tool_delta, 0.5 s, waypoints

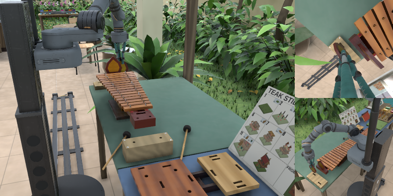R -180 443 1720, 1 100 0, 31 0 -95, 16. Base. Camera 614, 0 38 93, 100 0 0

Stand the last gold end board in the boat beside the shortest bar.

R547592339500500500491 B500500500
